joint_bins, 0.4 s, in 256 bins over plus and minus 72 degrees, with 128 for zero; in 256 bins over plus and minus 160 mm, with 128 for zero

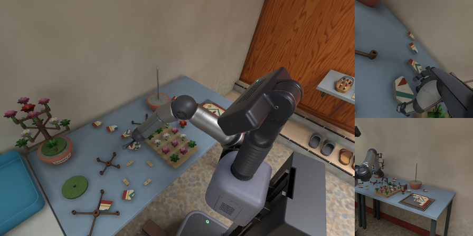R joints 126 -12 7 89 -72 -25 110, 587 -92 38, 0 0 -100, 86 -51 0, 42, tips 12 2 105, 13 76 105, 6 37 62, -8 34 55. Torso joints 726. Base. Camera 96 365 867, 33 -64 -69, -86 -50 5

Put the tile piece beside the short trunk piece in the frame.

125 130 130 127 121 126 133 132 128 128 128 128 128 128 128 128 128 128 128 128 127 128 128 128
